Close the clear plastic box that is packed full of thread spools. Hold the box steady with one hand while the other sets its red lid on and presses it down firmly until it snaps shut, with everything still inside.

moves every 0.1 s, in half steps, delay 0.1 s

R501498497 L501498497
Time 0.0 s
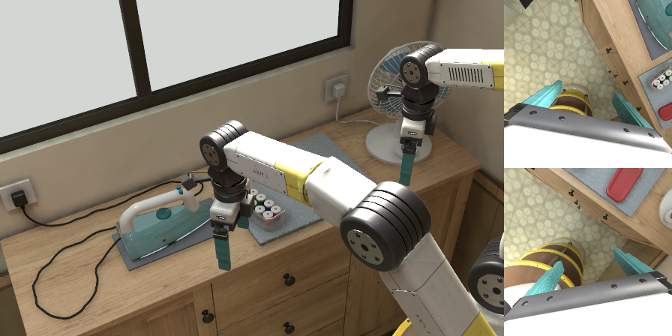C541 R583738525500600500530500595110e634646457 L483743470500600500530500595110e544666408

Le504502509
Le515500520
Le522500528
Le523500530
Le521502530
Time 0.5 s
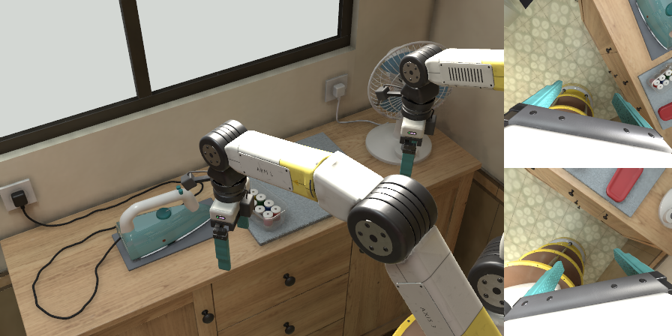C541 R583738525500600500530500595110e634646457 L482743470500600500530500595110e549665413

Le522504532
Le523506534
Le523508534
Le521510535
Le521512535
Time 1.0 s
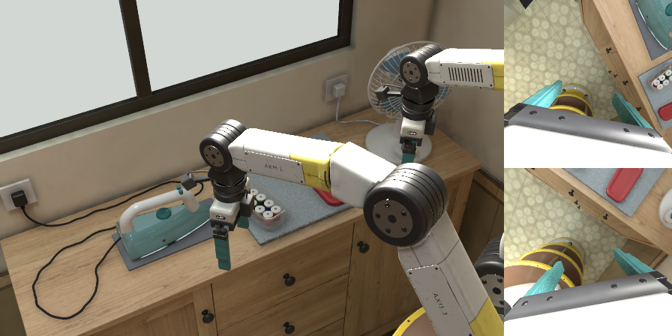C541 R583738525500600500530500595110e634646457 L482743470500600500530500595110e555666421

Le519514535
R500506504500504500500 L505506507504504505500e526506526
R492518516500514500500 L507518523511508515500e538488508
R481532534500520500500 L514532540514510523500
R473548550501520502500 L521546556514512524500
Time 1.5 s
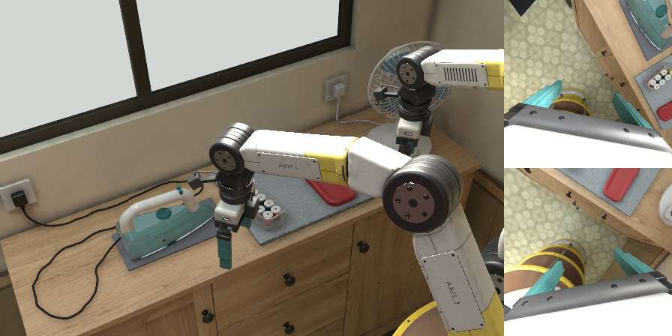C541 R581742529500600499538500592110e629646461 L484747476491599507535497594110e565665426

R467558561501520502500 L526556569514514524500
R465560566502520499500 L529560575516514524500
R465562566502520499500 L531560576516514524500
R464562565503522501500 L530560574516512524500
R464562565503522501500 L531560576516512524500
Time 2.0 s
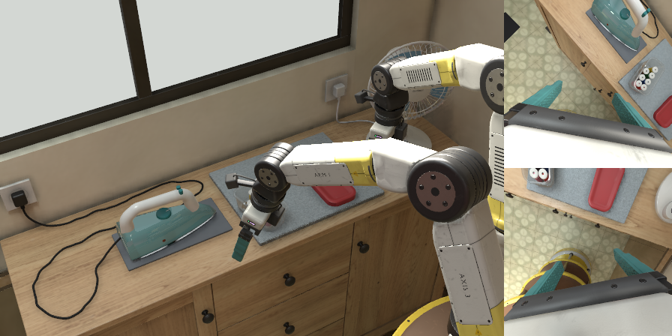C541 R571759547501600499555500583110e608650479 L491764496472593523548493588110e574665430

R465560566503520501500 L530558574517514525500
R465562566503520501500 L531558576517514525500
R465562566501520502500 L533558575516514524500
R465562566501520502500 L533558575516514524500
R463560567503520501500 L531558576516512524500
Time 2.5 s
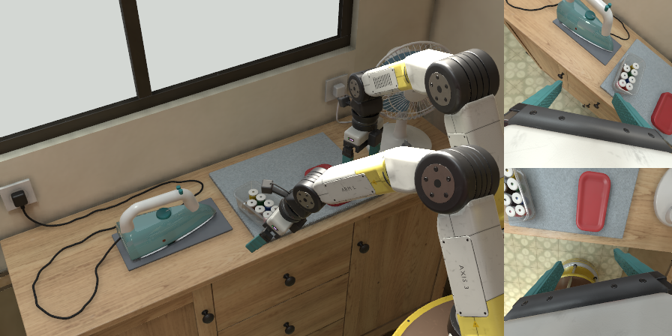C541 R561777566500600499570501571110e590663497 L500780517456580540560493580110e579672440

R462560565503522501500 L531558576516512524500
R464562565503522501500 L534558577516514524500
R465560566503520501500 L533556575516514524500
R464558565503520501500 L532554573516514524500
R471552555501520502500 L529548566516514524500e500570548
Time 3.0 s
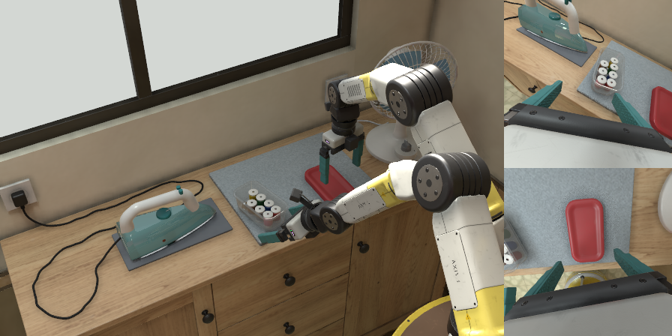C541 R551794585501600500583500556110e577682513 L508796538446563556570497571110e583688454

R477538540501520502500 L521536552517514525500e484560535
R486522523503516501500 L512520530515510520500e480542521
R493506509 L506506510e487520510
hold
hold
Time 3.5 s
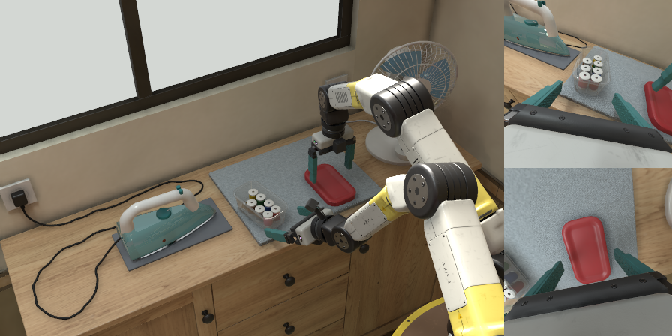C541 R547800591500600500589500546110e574690517 L511802546443550565575500566110e581696459

R501498497500500500500
hold
hold
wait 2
R502494495 L502496495
hold
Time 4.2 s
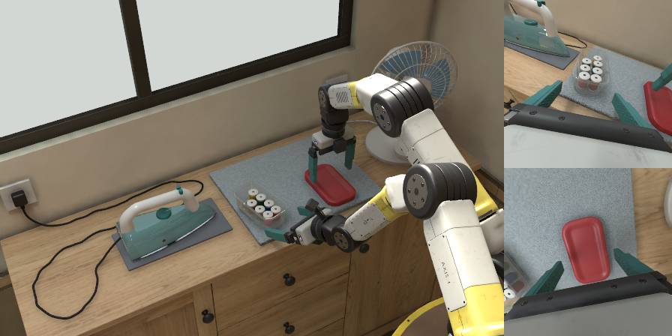C541 R547800591500600500589500546110e574690517 L511802546443550565575500566110e581696459

hold
hold
R500514500 L493508509
R501530502 L482516520
R501540502 L475522528498502501500
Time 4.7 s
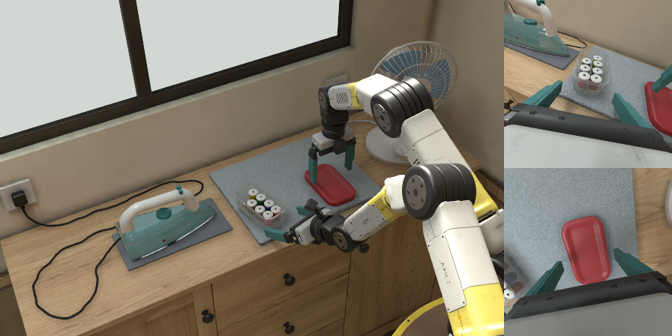C541 R547803591500600500589500546110e573692518 L509804548443550565575500566110e580699460

R500540500 L475524530
R500534500 L478520526e477540514
R501528497 L483514518e480532508
R501514497 L492506507e487518505
L498500501e494510502
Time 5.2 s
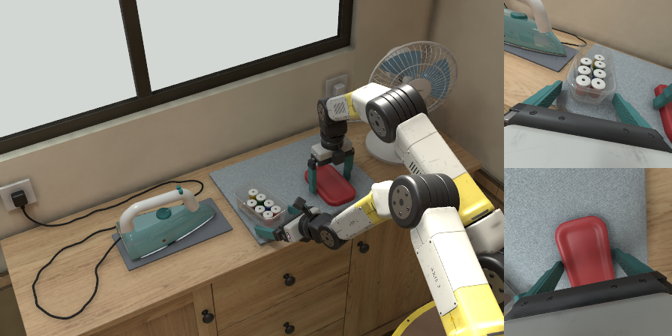C541 R547812592500600500589500546110e572697521 L504809554444551565576500565110e575707463

Le496506502
R501498497500500500460 L501498497500500500460
R501498497500500500460 L501498497500500500460
R501498497500500500460 L501498497500500500460
L501498497501500502460
R501496497500500500460 L501498497503500501460
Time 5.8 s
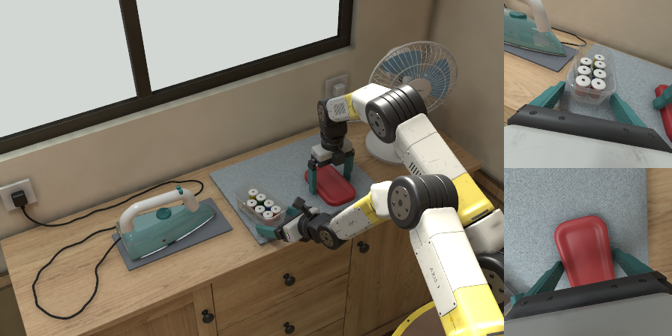C541 R547812592500600500589500546097e572697521 L504809554444551565576501565078e575707463

R501496497500500500490 L502498499502500499490
R501498497500500500490 L501498497500500500490
R501498497500500500490 L501500497500500500490
hold
L501502497
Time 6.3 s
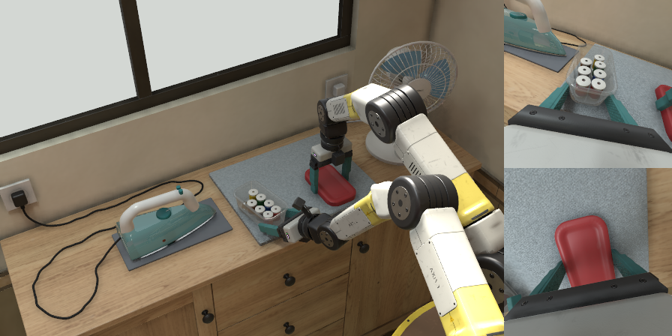C541 R547812592500600499589500546097e572697521 L504809554444550566576500565077e575707463

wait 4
R501480497
R501458497
R501434497503496501500
R497418497503494503500
R479418487503492503500e520458481
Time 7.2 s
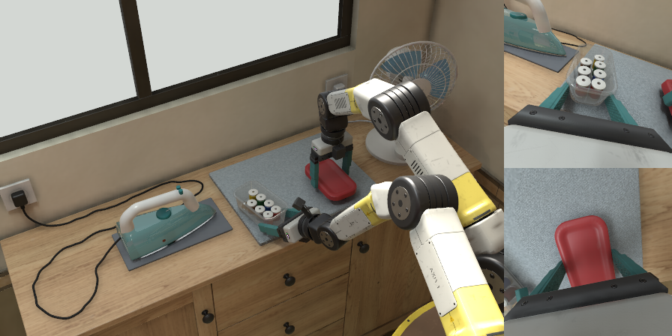C541 R547802592499600501588500548097e574689517 L504809554443550566576500565077e575707463

R458430472505492502500e521462483
R438456460505492502500e514474488
R425482453503492503500e504490494
R421496450503492503500e497500499
R419498449503492503500e496504502
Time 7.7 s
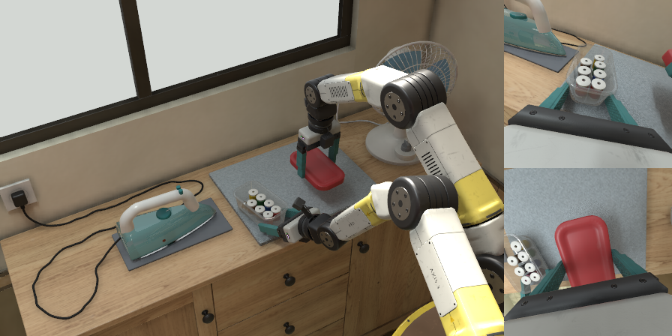C541 R532790583497600504584500554097e577682513 L504809555443550566576500565077e575707463

R419498449503492503500e495508504
R419498449504492505500e492512506
R419496449504492505500e490516506
R421498450504492505500e486520508
R429500453503492503500e485524511
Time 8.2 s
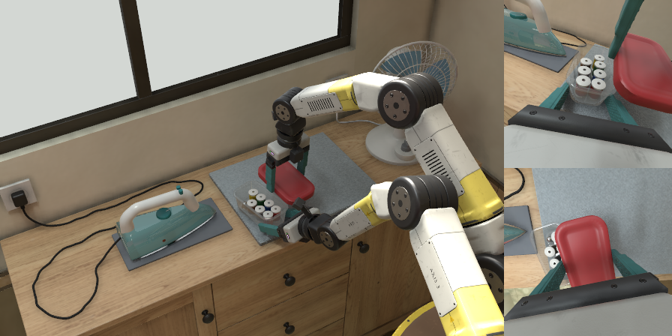C541 R509789570494599508580500561097e575685514 L504809555443550566576500565077e575707463

R440504460503492503500e485524511
R459510474503492503500e489522509
R476516484503494503500e491518510
Re497512508
hold
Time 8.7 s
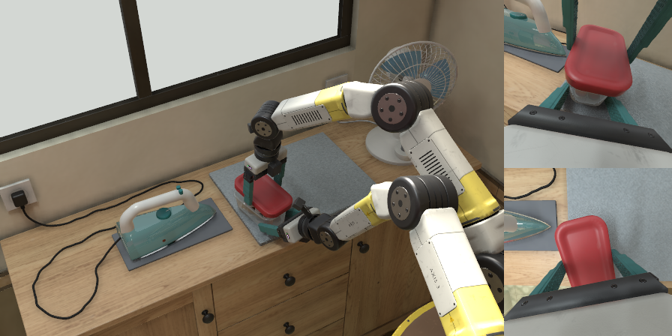C541 R497793563491599510575500566097e573689516 L504809555443550566576500565077e575707463

hold
R498504496
R498510496
R498510496
R499506498
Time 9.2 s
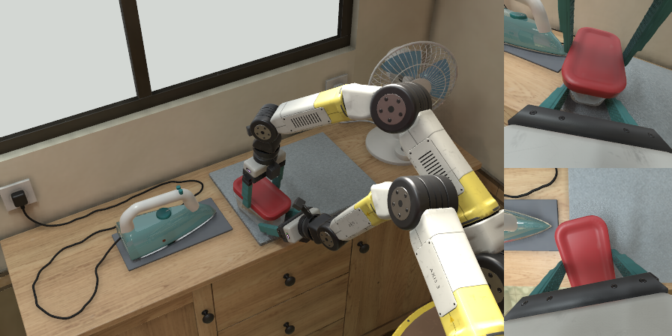C541 R496794563491599510576500566097e573689516 L504809555443550566576500565077e575707463

R498502501
R497498503
R497498503
R497500503500500500500
R498504501496500495500
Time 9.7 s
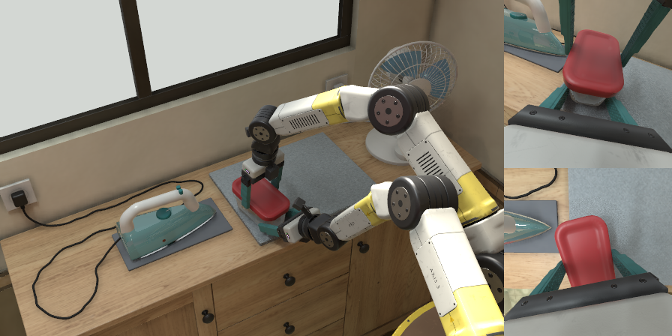C541 R495795564491599510576500566097e572691517 L504809555443550566576500565077e575707463

R498508501493500492500
R498510501493500492500
R499512498491500493500
R501510497493500494500
R502508495497500497500
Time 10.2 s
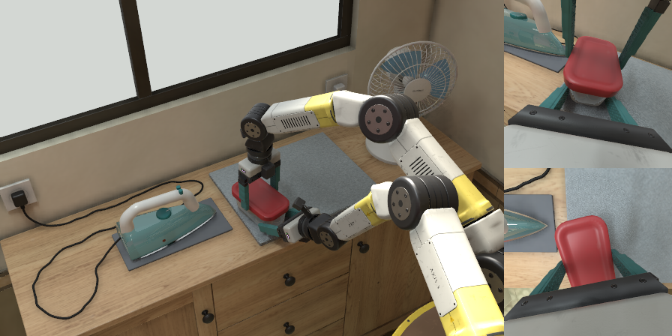C541 R495798564499600502575499566097e567700519 L504809555443550566576500565077e575707463

R502502495497500499500 L503502497
hold
hold
R503504497
R503512497
R503516497
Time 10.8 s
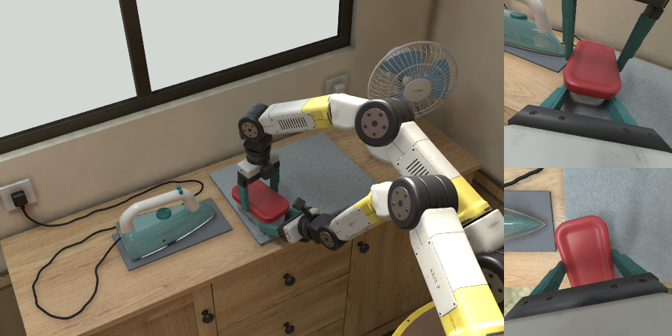C541 R495799564500600500575500566097e566701520 L504809555443550566576500565077e575707463

R503522497
R503526497
R503528497
hold
hold
hold
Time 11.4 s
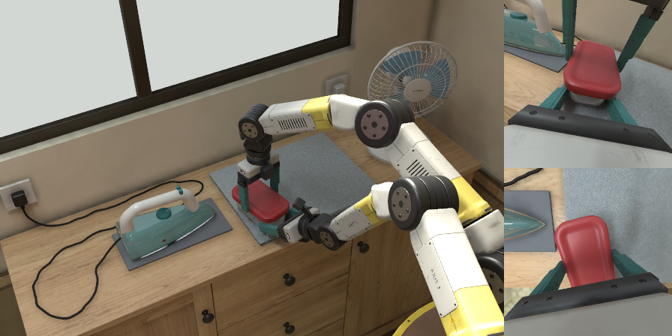C541 R495799564500600500575500566097e566702520 L504809555443550566576500565077e575708463

R503516497
R503506497
R503500497
R503494497
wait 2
R501496497 L503500497
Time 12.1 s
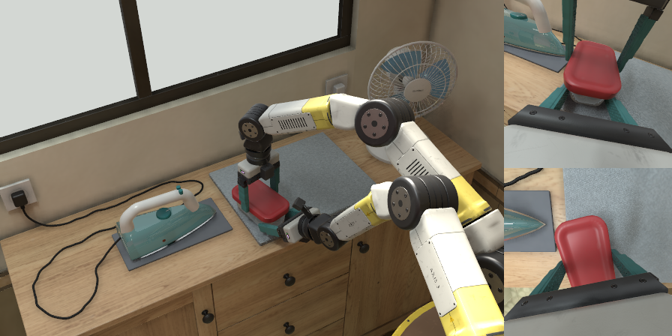C541 R495799564500600500575500566097e566701520 L504809555443550566576500565077e575707463

R501500497500500500513 L503498497499500498534
hold
hold
hold
hold
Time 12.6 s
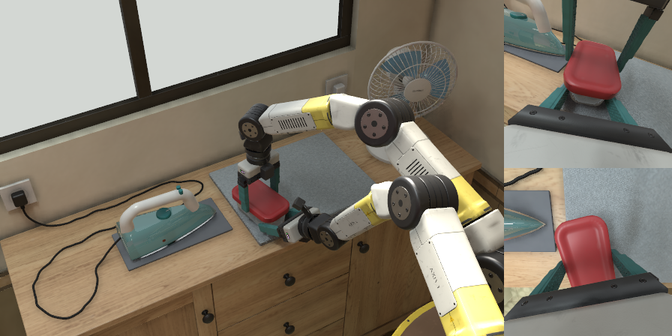C541 R495799564500600500575500566109e566701520 L504809554443550565576500565082e575707463

hold
hold
hold
R503476497 L509490490
R503452497 L518482480
R506426493 L529472466
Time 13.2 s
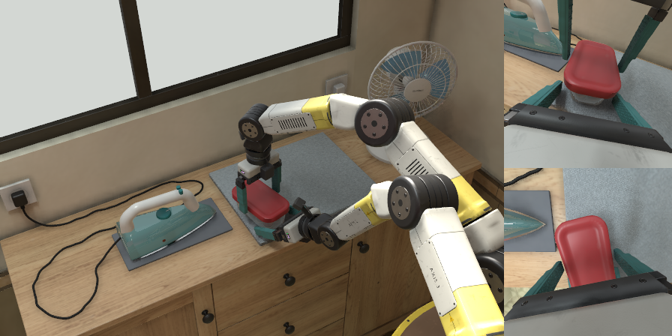C541 R495796564500600500575500566110e567699519 L505808553444550566576500565110e576704462

R512412487 L536466457
R526410474 L541462453
R539422463e540440481 L539464454
R539442463e537450485 L532472463
R531462470e525466488 L522480474
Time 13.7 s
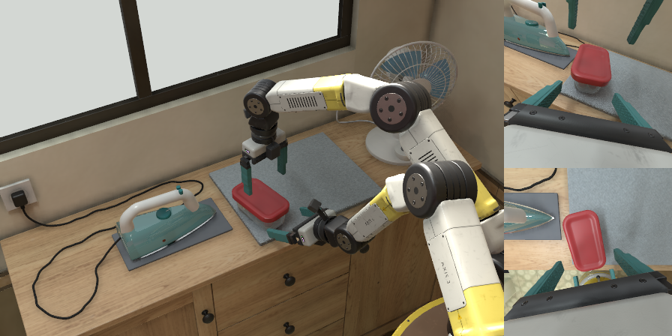C541 R502775558500600500575500566110e576683513 L515799542444550566576500565110e582691456

R517482482 L511490485
R506492493 L504496494
R503498497499500498500
hold
R501498497
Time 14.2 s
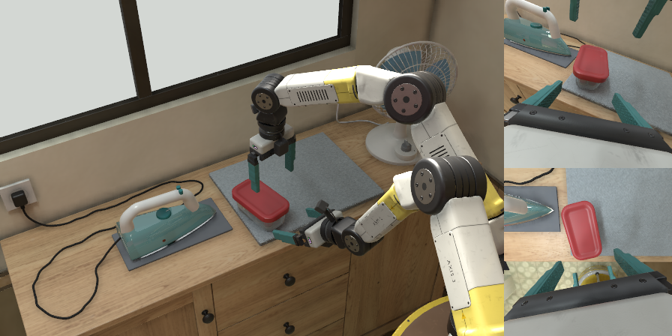C541 R504772555501600500575500566110e578680512 L516798540444550566576500565110e583689455

hold
hold
hold
hold
hold
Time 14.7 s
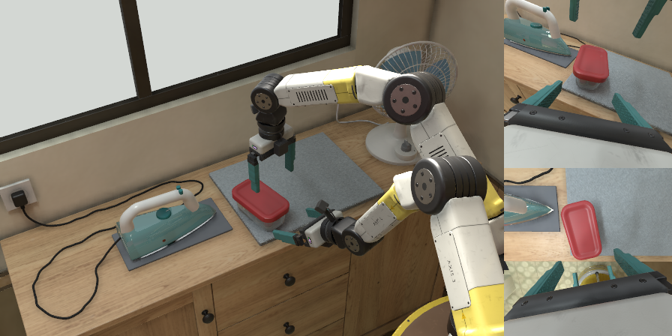C541 R504772555501600500575500566110e578680512 L517798540444550566576500565110e583689455

hold
hold
hold
hold
hold
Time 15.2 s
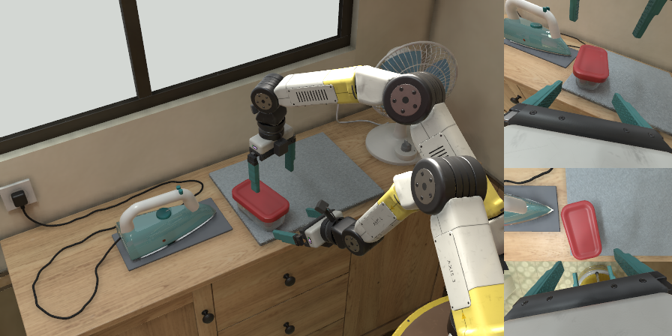C541 R504772555501600500575500566110e578680512 L517798540444550566576500565110e583689455

done
